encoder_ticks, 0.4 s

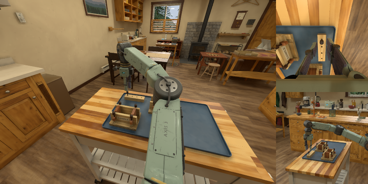R joints 9 110 -87 55 -75 104 -39, 821 216 1018, 0 0 -100, 100 -4 0, 30. Torso joints 620. Base. Camera 243 18 1370, 82 17 -55, 20 -98 0
2155,3305,1063,2674,1198,3233,1600,30,620,0,0,2048

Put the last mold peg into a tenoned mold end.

2167,3291,1060,2702,1194,3215,1612,30,620,0,0,2048
